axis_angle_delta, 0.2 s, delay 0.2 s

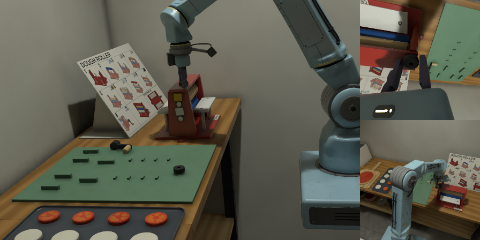R 515 -98 185, 0 0 -100, -38 93 0, 36. Base. Camera 189 1203 469, 25 -93 -29, -97 -23 -11

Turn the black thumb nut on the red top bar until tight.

position: -0.9 -0.9 0.0; rotation: -0.01 -0.01 1.00 47.4
base: 0.0 0.0 0.0
